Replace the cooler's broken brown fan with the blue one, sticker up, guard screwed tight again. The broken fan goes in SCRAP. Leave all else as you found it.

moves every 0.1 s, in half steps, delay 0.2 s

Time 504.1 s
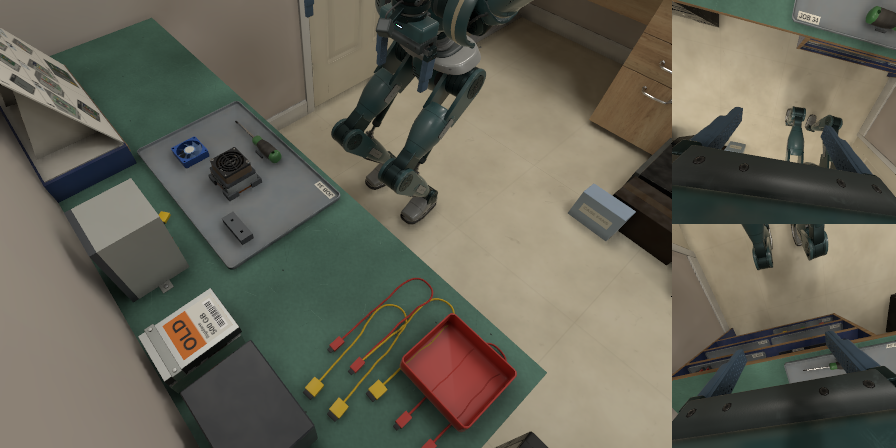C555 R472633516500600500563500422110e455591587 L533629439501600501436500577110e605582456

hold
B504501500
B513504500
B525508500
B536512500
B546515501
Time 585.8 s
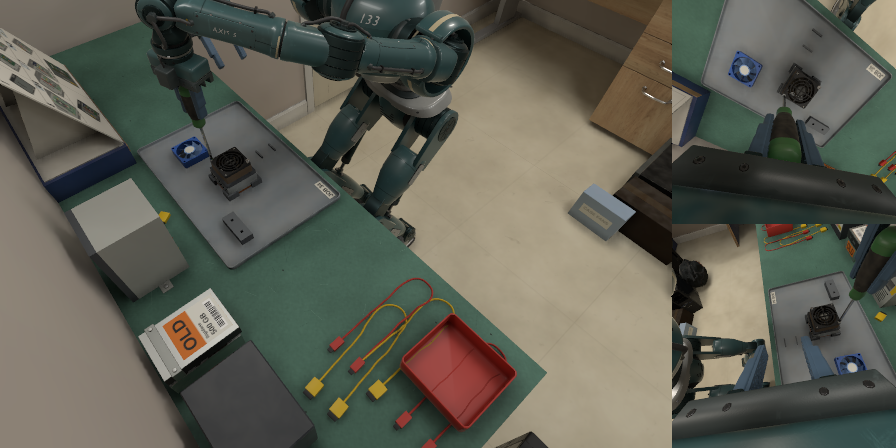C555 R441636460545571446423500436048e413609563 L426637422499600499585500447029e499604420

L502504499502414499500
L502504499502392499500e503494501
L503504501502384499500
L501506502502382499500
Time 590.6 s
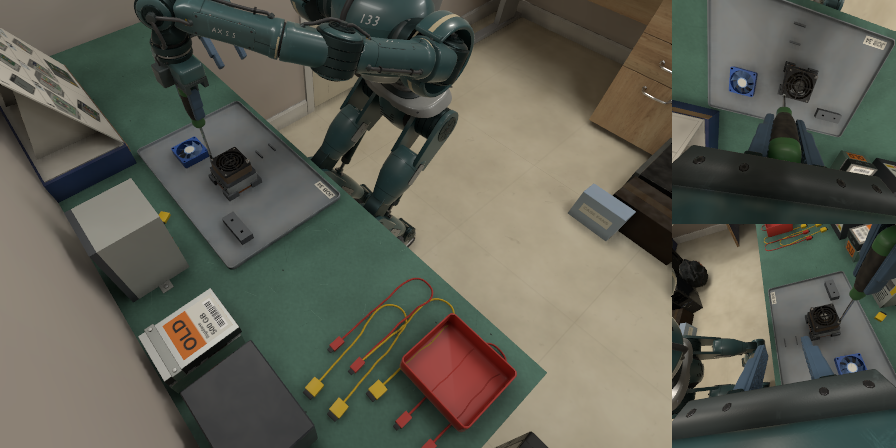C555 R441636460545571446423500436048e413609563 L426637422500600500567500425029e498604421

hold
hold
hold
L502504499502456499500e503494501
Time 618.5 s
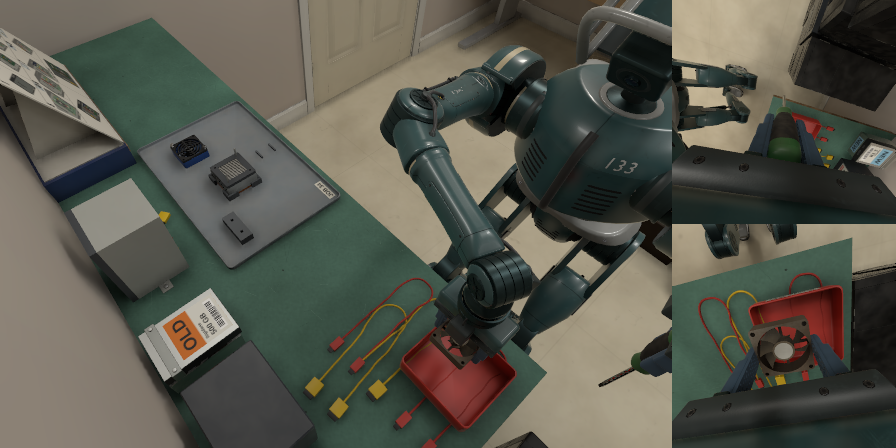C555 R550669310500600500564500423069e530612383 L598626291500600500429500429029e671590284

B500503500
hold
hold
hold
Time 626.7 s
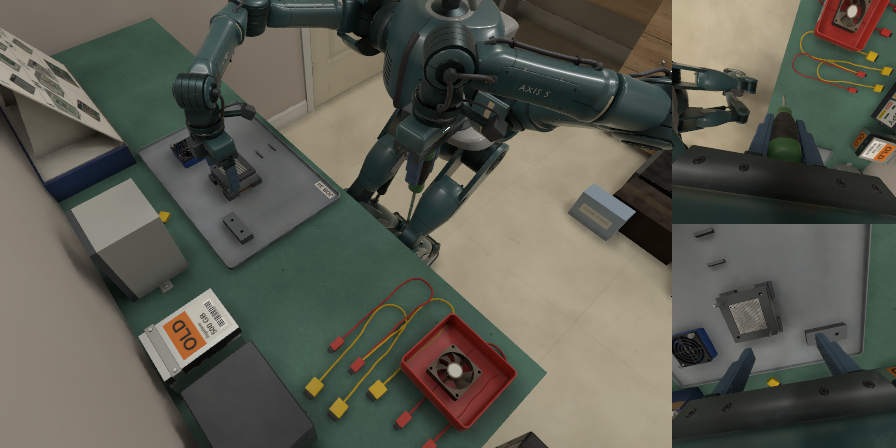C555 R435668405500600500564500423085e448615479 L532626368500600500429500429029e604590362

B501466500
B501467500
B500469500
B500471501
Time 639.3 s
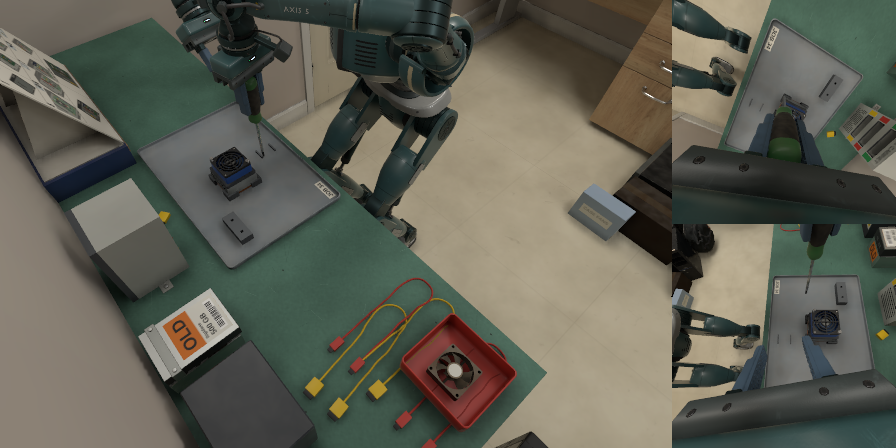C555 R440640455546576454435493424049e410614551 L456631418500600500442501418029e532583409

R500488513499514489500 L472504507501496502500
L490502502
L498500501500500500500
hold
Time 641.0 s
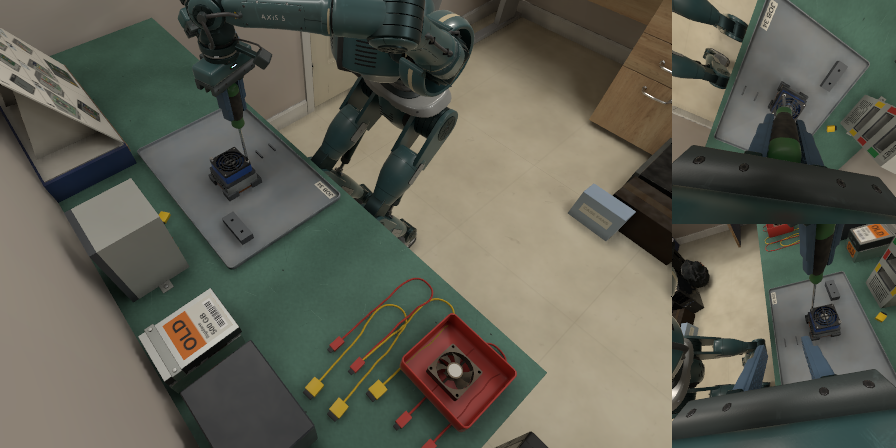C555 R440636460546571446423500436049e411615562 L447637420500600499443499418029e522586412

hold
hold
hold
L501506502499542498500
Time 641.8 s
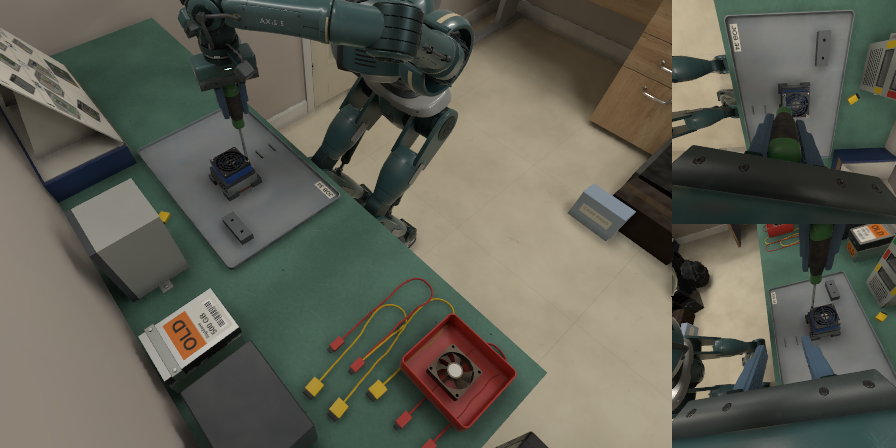C555 R440636460546571446423500436049e411615562 L447637420500600499405500468029e522589409

L502506499499620498500e496520486
L502506499500618500500
L502506499500620500500
L499506498500620500500e495520489
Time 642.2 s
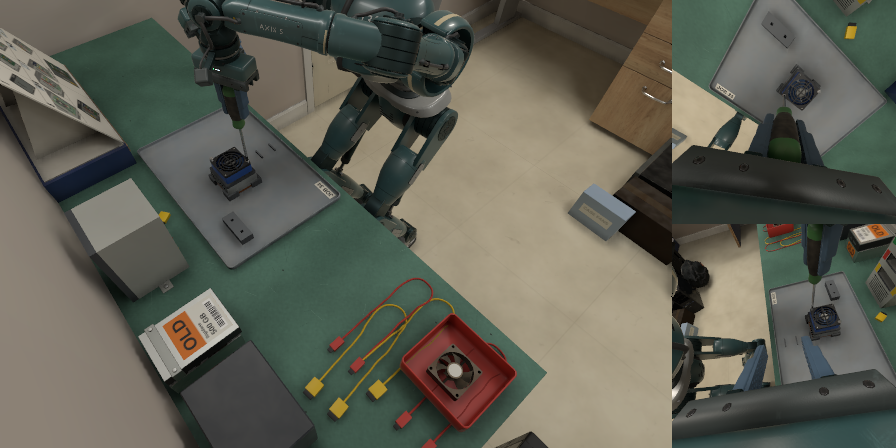C555 R440636460546571446423500436049e411615562 L448637420500600499415500552029e521594406

L499506498500620500500
L499506498500620500500
L499504498500620500500e494518492
L499504498500620500500
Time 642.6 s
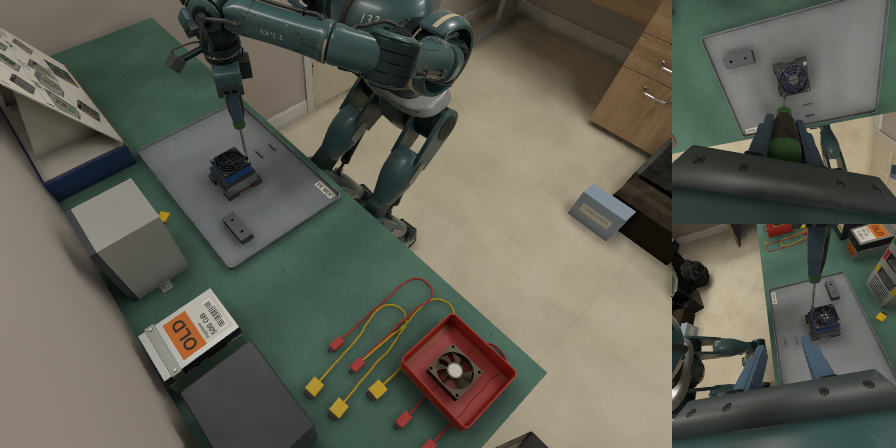C555 R440636460546571446423500436049e411615562 L448637420500600499487501599029e520598404

L497504499500620500500
L497504499500620500500e494516496
L498504501500620500500
L498504501500622500500
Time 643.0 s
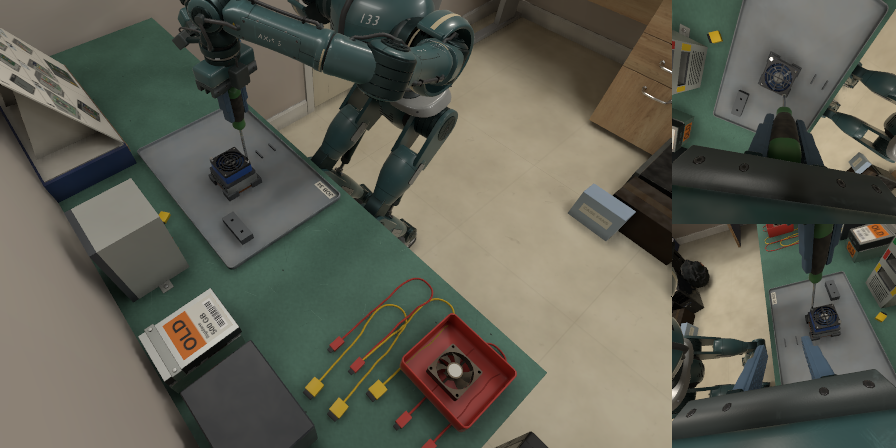C555 R440636460546571446423500436049e411615562 L448637419500600500569500572029e519602402

L498504501500618500500e494514496
L498504501500618500500e497502499
L498504501500612500500e501492502
L498496501502572499500
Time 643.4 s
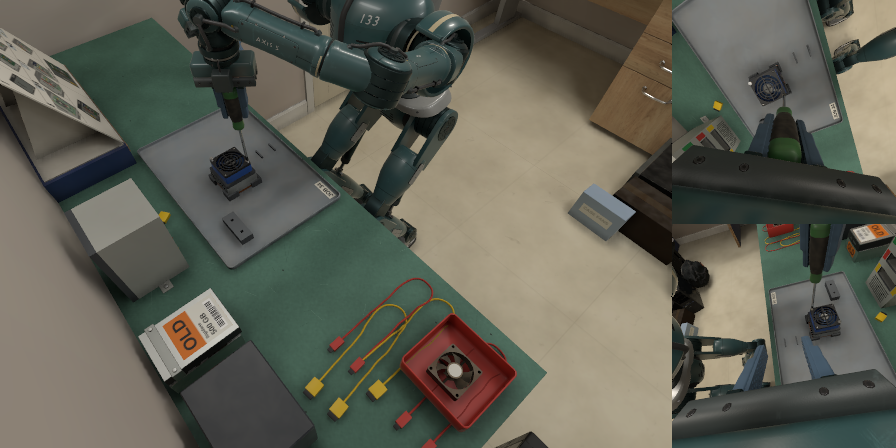C555 R440636460546571446423500436049e411615562 L447637419500600499600500492029e518605402

L498490501502516499500
L501488502502454499500
L503494501500406500500
L502498499500386500500e509482505
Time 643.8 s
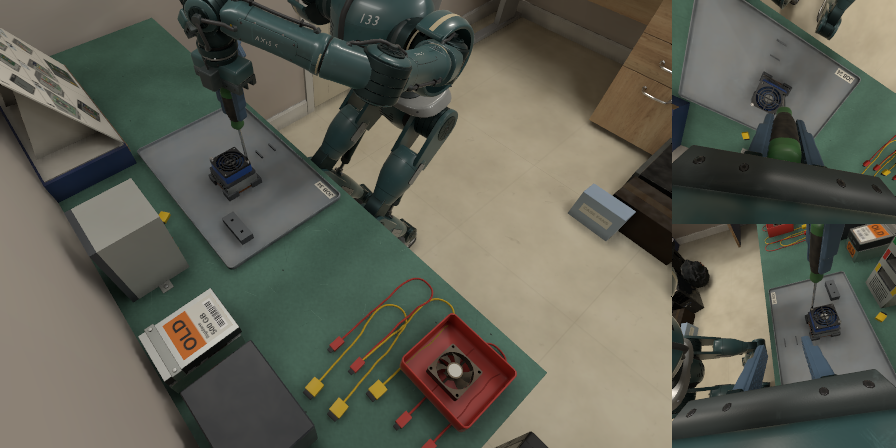C555 R440636460546571446423500436049e411615562 L447636419500600500583500444029e517604402

L502500499502384499500
L503500501502382499500e507482506
L503500501500380500500
L503498501500382500500e507482506
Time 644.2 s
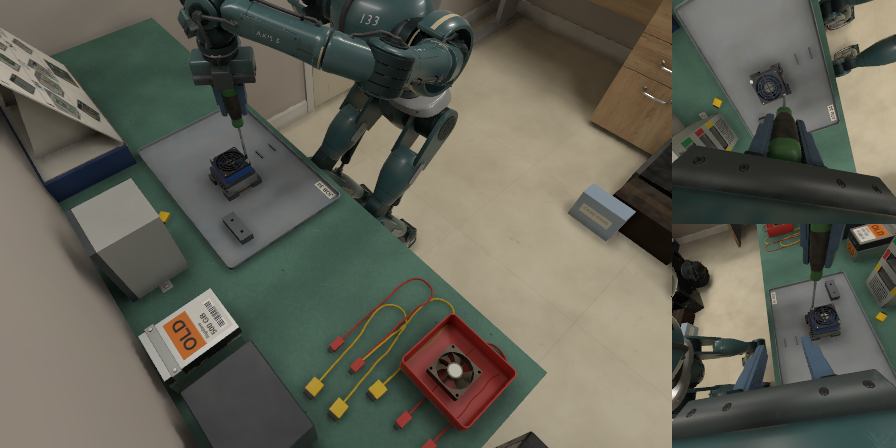C555 R440636460546571446423500436049e411615562 L447636419500600500600500507029e519601403

L501498502502382499500
L501500502502382499500e507480510
L501500502502382499500
L499500503500382500500
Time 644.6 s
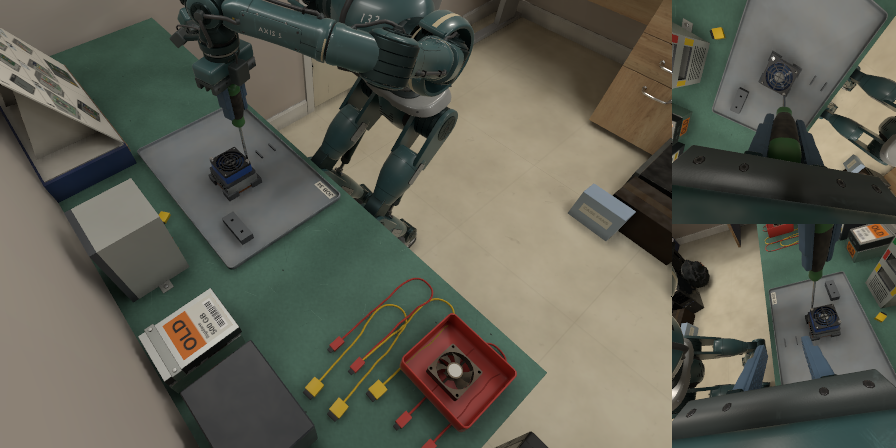C555 R440636460546571446423500436049e411615562 L448636420500600500547500588029e520597404

L499500503500382500500e506478513
L499500503501382502500
L498498501501382502500e505478515
L498500501502382499500
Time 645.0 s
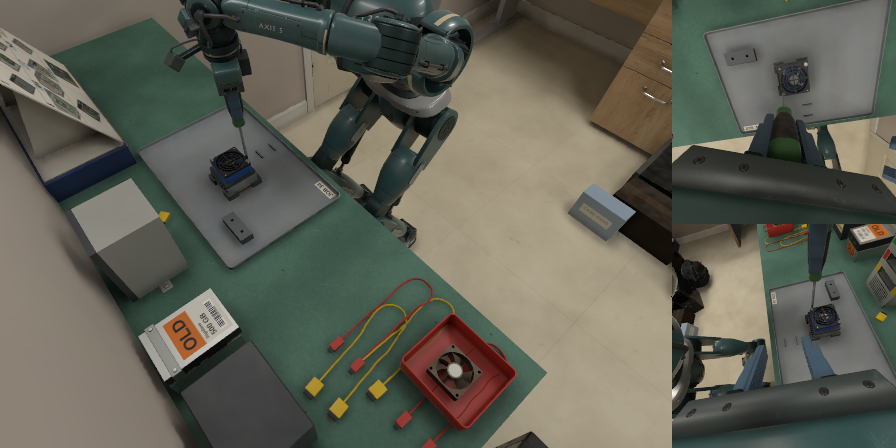C555 R440636460546571446423500436049e411615562 L448636420500600500461500592029e521593407

L498498501502382499500
L498498501501382502500
L500500500501382502500
L499500498502384499500e502478519
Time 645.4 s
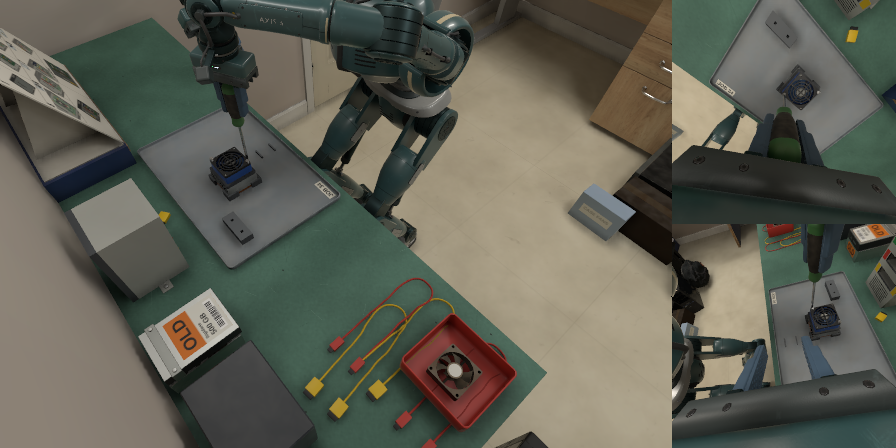C555 R440636460546571446423500436049e411615562 L448636420501600500407501537029e522589410

L497500499502386499500
L497500499500406500500
L500504500500430500500e502488513
L500508500501460502500
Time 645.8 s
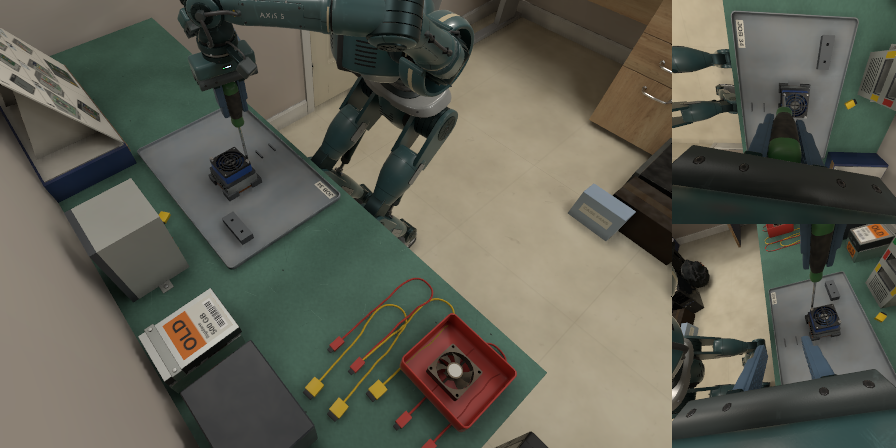C555 R440636460546571446423500436049e411615562 L447636420500600500413500451029e522585413

L500510500500492500500
L502508499500538500500
L501504502500568500500
L500504500500550500500e498508492
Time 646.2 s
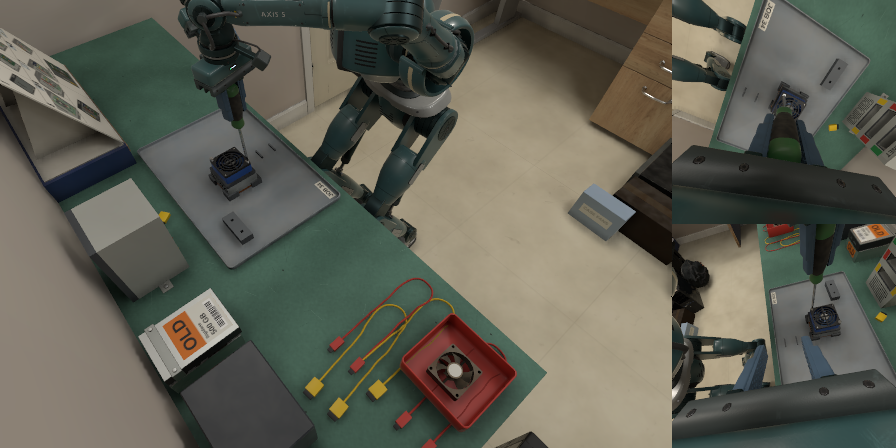C555 R440636460546571446423500436049e411615562 L447637420500600500441500419029e522583415

L500504500500520500500
hold
hold
L500504500500542500500
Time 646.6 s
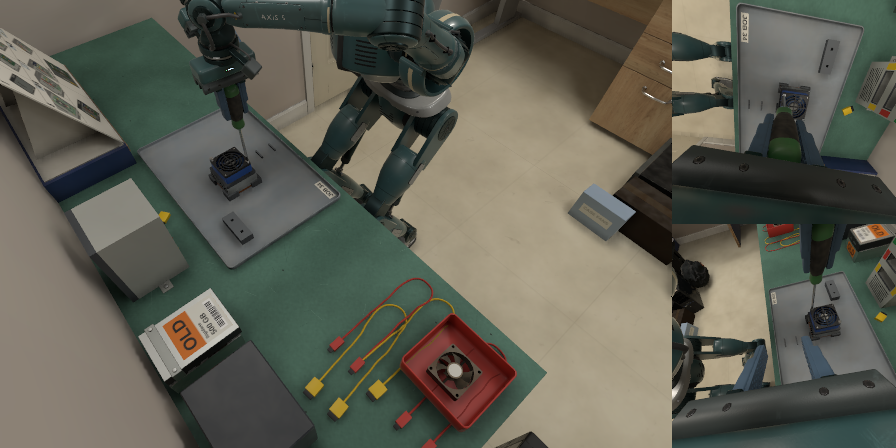C555 R440636460546571446423500436049e411615562 L447637420500600500418500443029e522585413

L500504500499586498500
L502504499499608498500e498522481
L502504499500616500500
L502506499500620500500e499522483
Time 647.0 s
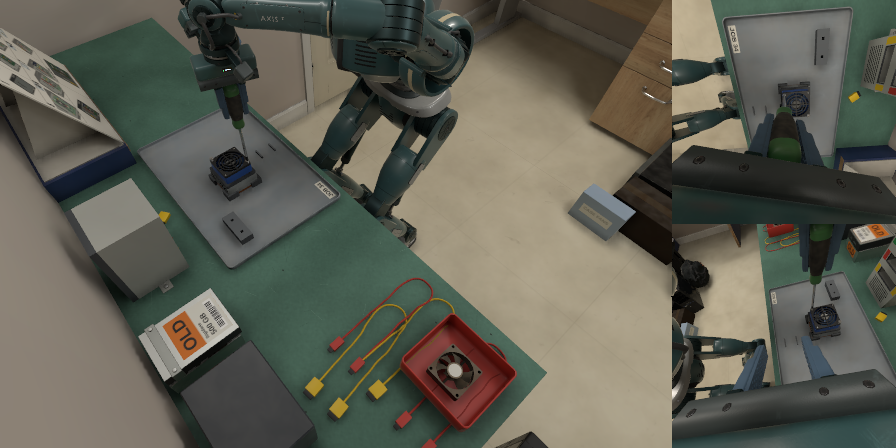C555 R440636460546571446423500436049e411615562 L447637420500600499404500471029e522587411

L502506499500620500500
R500500500 L502504499500620500500
L502504499500622500500e497522484
L501504497500620500500
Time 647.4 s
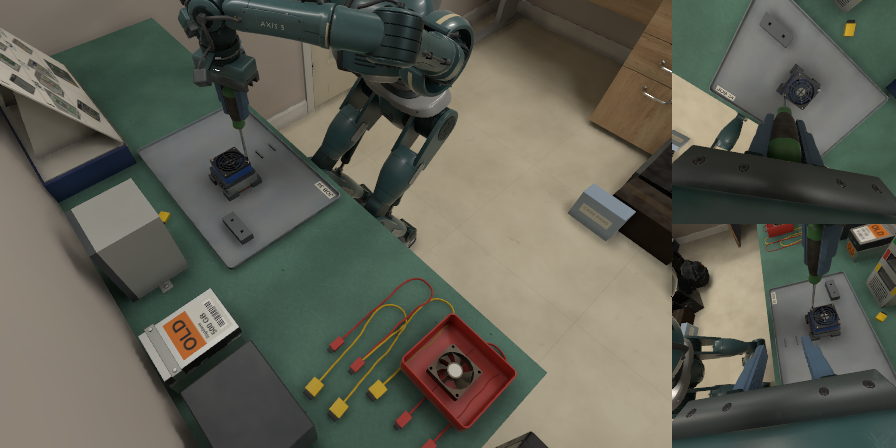C555 R440636460546571446423500436049e411615562 L448637420500600500416500554029e522591407

L499504498500620500500e495520489
L499504498500620500500
L499504498500620500500
L499504498500620500500e496520491
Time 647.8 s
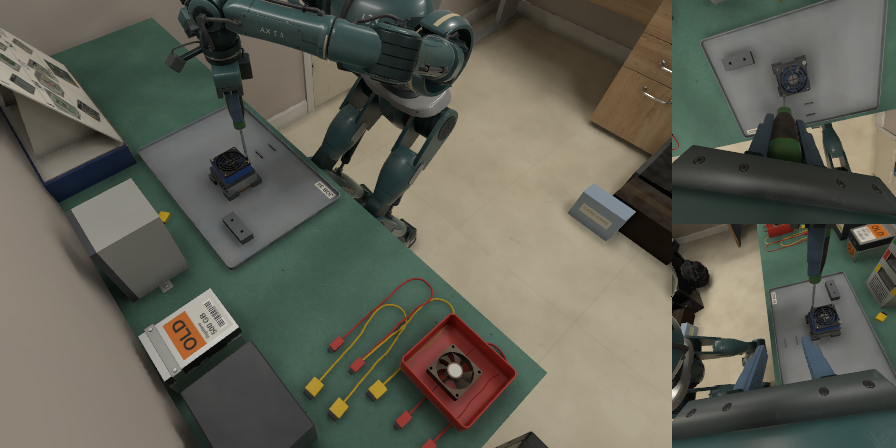C555 R441636460546571446423500436049e411615562 L448637420500600500490500599029e521596405

L499504498500622500500
L498504501500620500500e495518494
L498504501500620500500
L498504501500620500500e493516494
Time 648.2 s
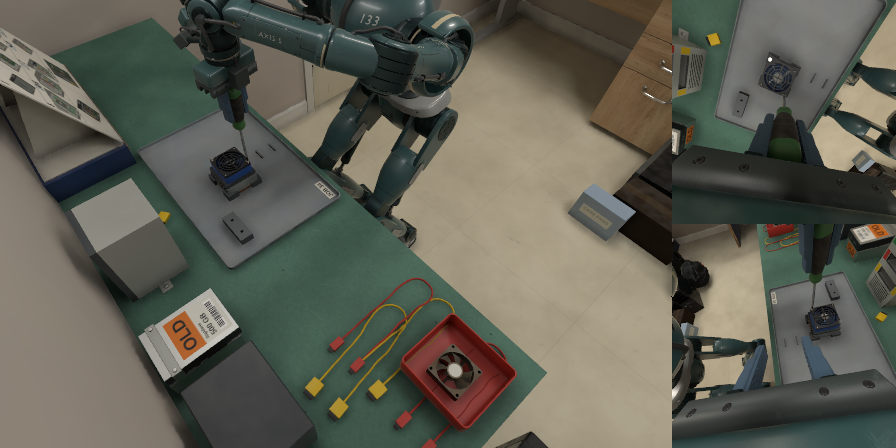C555 R440636460546571446423500436049e411615562 L448637419500600500563500577029e520600403

L498504501500620500500
L498504501502620499500
L498504501502612499500e492514497
L498496501502572499500
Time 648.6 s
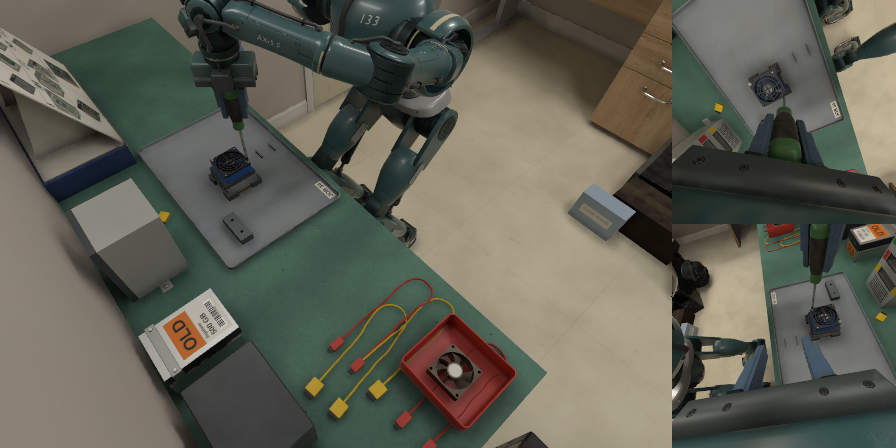C555 R440636460546571446423500436049e411615562 L448637419499600499600501499029e518603402

L501490502500516500500
L501488502502456499500
L503494501502408499500e504486505
L502500499500386500500
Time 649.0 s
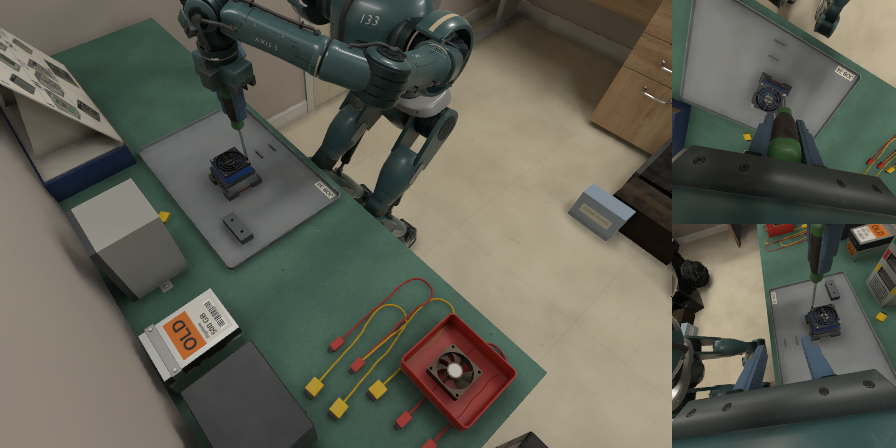C555 R440636460546571446423500436049e411615562 L447636419500600500581500441029e517604402

L502500499500382500500
L502498499502382499500e507480506
L503500501502382499500
L501498502500382500500
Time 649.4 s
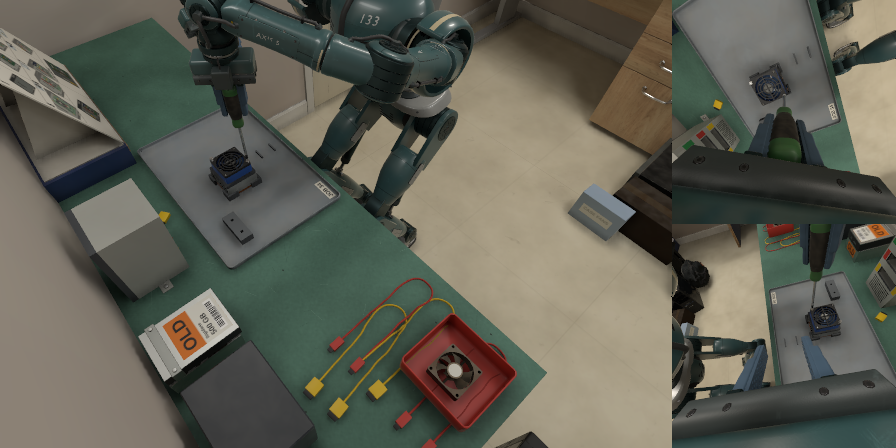C555 R440636460546571446423500436049e411615562 L448636419500600500600500504029e518602403

L501500502500382500500e505484506
L501500502502382499500
L501500502502382499500e507480510
L501500502500384500500
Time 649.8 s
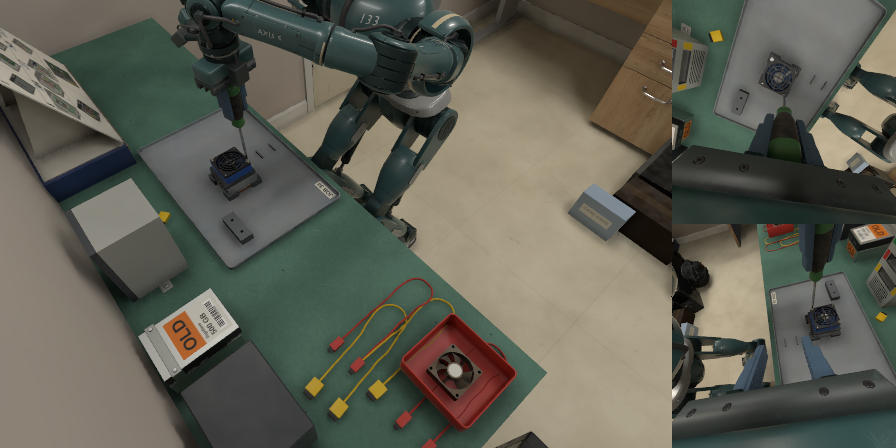C555 R440636460546571446423500436049e411615562 L448636419500600500550500587029e520598404

L499498503501382502500e507478510
L499498503503382501500
L498500501502382499500e504480514
L498500501502382499500
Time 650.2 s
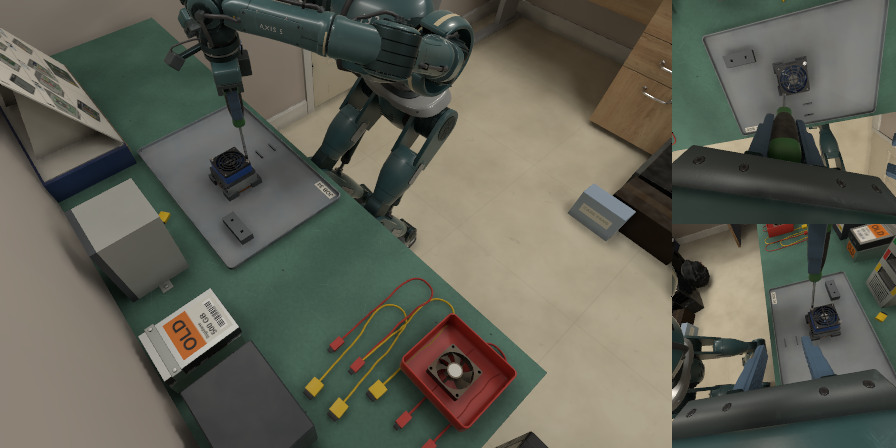C555 R440636460546571446423500436049e411615562 L448636420500600500475500597029e521594406

L498498501500382500500e503478516
L500498500500382500500
L498498501501382502500e504478518
L498500501503382501500
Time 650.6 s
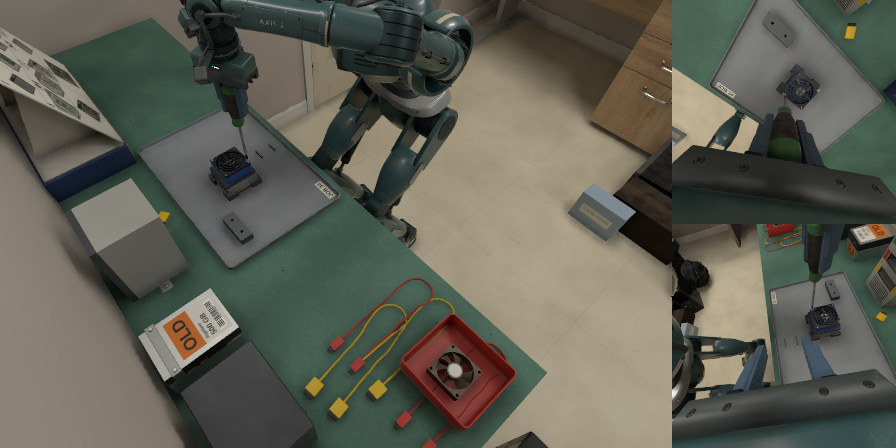C555 R440636460546571446423500436049e411615562 L448636420500600500405500531029e522589409

L497500499502384499500e501478521
L499502498500404500500
L500504500500430500500
L500508500500462500500
